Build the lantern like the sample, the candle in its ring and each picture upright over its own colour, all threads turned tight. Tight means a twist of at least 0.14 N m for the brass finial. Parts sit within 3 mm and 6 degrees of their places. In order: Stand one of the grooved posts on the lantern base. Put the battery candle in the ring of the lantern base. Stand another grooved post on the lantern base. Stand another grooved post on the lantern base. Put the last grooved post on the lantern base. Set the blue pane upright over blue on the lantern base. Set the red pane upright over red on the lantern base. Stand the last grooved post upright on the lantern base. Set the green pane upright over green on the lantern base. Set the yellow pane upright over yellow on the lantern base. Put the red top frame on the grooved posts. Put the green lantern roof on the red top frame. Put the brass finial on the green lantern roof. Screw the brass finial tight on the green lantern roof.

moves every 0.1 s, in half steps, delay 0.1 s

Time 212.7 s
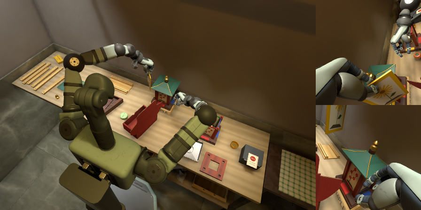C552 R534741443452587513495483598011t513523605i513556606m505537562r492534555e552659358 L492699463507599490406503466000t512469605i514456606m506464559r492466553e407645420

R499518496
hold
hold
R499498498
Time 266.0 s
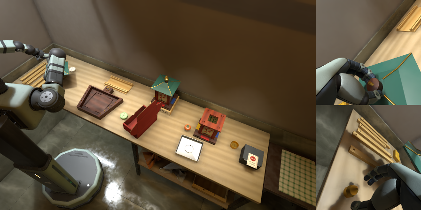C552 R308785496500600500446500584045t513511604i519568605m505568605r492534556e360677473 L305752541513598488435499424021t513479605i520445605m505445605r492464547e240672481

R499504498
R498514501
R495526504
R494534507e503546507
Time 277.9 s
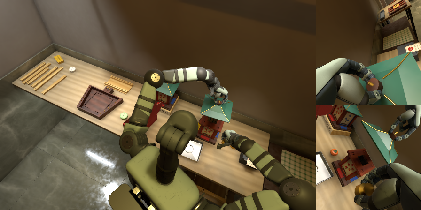C552 R594724362500600500514500599020t513522605i520554605m506554606r492536547e597637277 L594711416503598482401500486021t513479605i519445605m506445606r492464547e500655405

L517594517501506497500
L517590515500506496500
L514582514499506496500
L508560510
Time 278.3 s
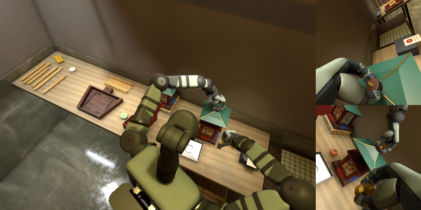C552 R594724362500600500514500599020t513522605i520554605m506554606r492536547e597637277 L598730420503598481400502491021t513479605i519445605m506445606r492464547e505664408

L506534504501502497500
L502514499
hold
hold
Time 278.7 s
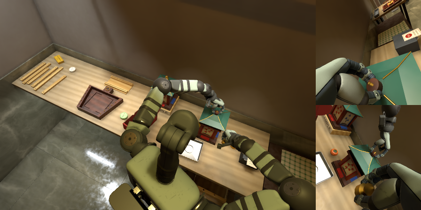C552 R594724362500600500514500599020t513522605i520554605m506554606r492536547e597637277 L600739421504598481400503493021t513479605i519445605m506445606r492464547e508670409

L497496499
hold
L497502497501500502500
L494506496503502503500
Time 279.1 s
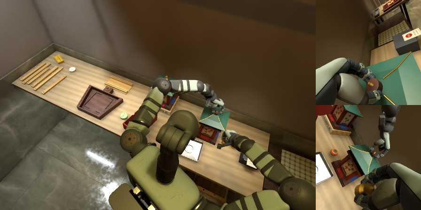C552 R594724362500600500514500599020t513522605i520554605m506554606r492536547e597637277 L600739422504598481400503493021t513479605i519445605m506445606r492464547e508670409

L494508496503502503500
L495508498503502503500
L497508497
L499508496
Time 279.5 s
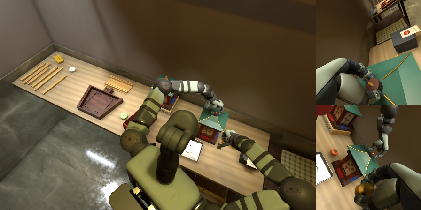C552 R594724362500600500514500599020t513522605i520554605m506554606r492536547e597637277 L599742421502599483400501494021t513479605i519445605m506445606r492464547e509670409

Rt501515495 L497510499
L497510499
L497510497
L499510496
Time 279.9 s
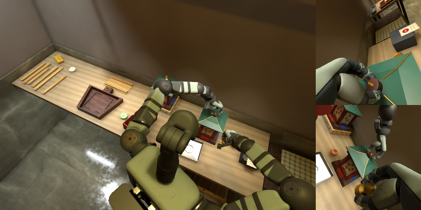C552 R594724362500600500514500599019t513522604i520554605m506554606r492536547e597637277 L599745422502599483400501494021t513479605i519445605m506445606r492464547e509672409

L499506498
hold
L497498497m499509496
hold
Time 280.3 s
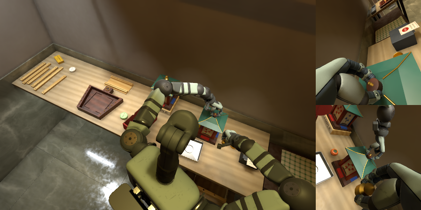C552 R594724362500600500514500599019t513522604i520554605m506554606r492536547e597637277 L599746422502599483400501494021t513479605i519445605m506445606r492464547e510673409

hold
Lt501489497i500505499m500506497
Lt500496499i500502499m500502499
Lt500501500i500499500m501500500
Lm500499500
Lt500501500i500499500m500499500
Li500499500m500499500
Lt500503500i500497500m500497500
Lt500506500i500493500m500492500r500501502
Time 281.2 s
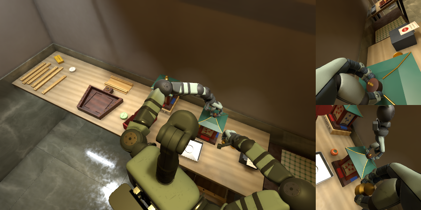C552 R594724362500600500514500599019t513522604i520554605m506554606r492536547e597637277 L599746421502599483400501494025t513481605i520443605m505443606r492464547e510673409

Lt500508500i500490500m500490500r500501504
Lt500508500i500490500m500490500r500501504
Rt501514496m499493497 Lr500501505
Lr500501505
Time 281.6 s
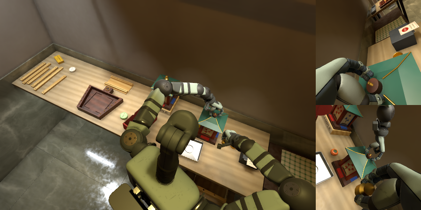C552 R594724362500600500514500599019t513522604i520554605m506554606r492536547e597637277 L599746421502599483400501494042t513488605i520434605m506433606r492465550e510673409

hold
hold
hold
L499488498
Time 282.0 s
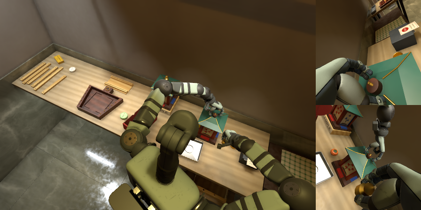C552 R594724362500600500514500599019t513522604i520554605m505554605r492536547e597637277 L599746421502599483400501494047t513491605i520431605m506430606r492466555e510673409

L499472498
L499452496
L497438493e494478496
L496440474497498497500e483480500
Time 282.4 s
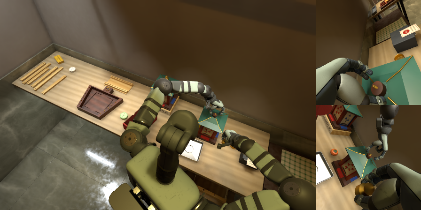C552 R594724362500600500514500599019t513522604i520554605m505554605r492536547e597637277 L599741421502599483400501494047t513491605i520431605m506430606r492466555e509670408

L494454453491496493500e476484505
L494486438485494491500e474498510
L492514428482492488500
L492532415480492487500
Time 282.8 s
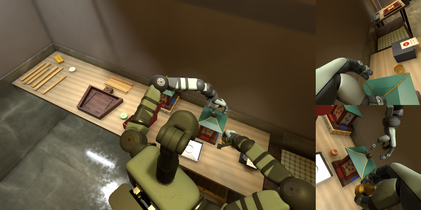C552 R594723362500600500514500599019t513522604i520554605m505554605r492536547e597637277 L598732412507597477401505491047t513491605i520431605m506430606r492466555e503666410

L493538408480492487500
L493540408480492487500
L493536412480492487500
L493526434485494489500
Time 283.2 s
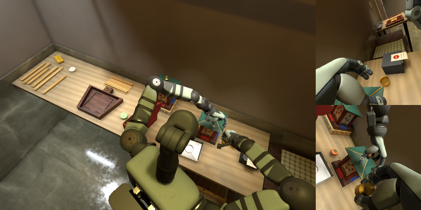C552 R594724362500600500514500599019t513522604i520554605m505554605r492536547e598637277 L597740393518591463402513483048t513491605i520431605m506430606r492466555e499673414

L494516459491496493500
L496506480
hold
hold
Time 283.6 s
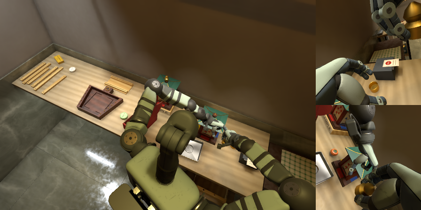C552 R594724362500600500514500599019t513522604i520554605m505554605r492536547e598637277 L596744382524587457404516479048t513491605i520431605m506430606r492466555e498678415

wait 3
L500500500
hold
L500500500
hold
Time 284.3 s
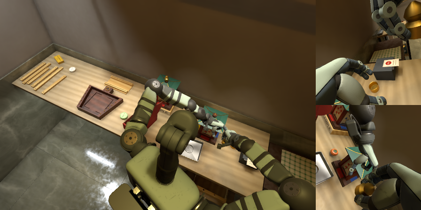C552 R594724362500600500514500599019t513522604i520554605m505554605r492536547e598637277 L597744382524587457404517479048t513491605i520431605m506430606r492466555e498678415

hold
hold
B500499505
B500497515
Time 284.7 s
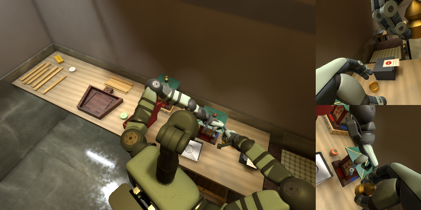C552 R594724362500600500513500599019t513522604i520554605m505554605r492536547e598637278 L596744383525587457404516478048t513491605i520431605m506430606r492466555e498678415

B500495526
B500492535
B501490544
B501489553
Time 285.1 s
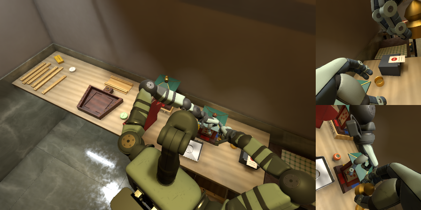C552 R589724368500600500505500600019t513522604i520554605m505554605r492536547e600637283 L590744389528587459406516470048t513491605i520431605m506430606r492466555e491678413

B501488561
B501486566
B501485571
L499498496 B501484575
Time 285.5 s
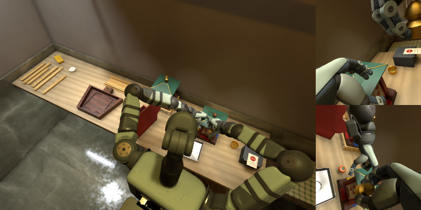C552 R578724380500600500486500599019t513522604i520554605m505554605r492536547e604637298 L575744401535587465413516453048t513491605i520431605m506430606r492466555e474678406

B501484577
B501484577
Rt500514497i498492498 B501484577
B501484575
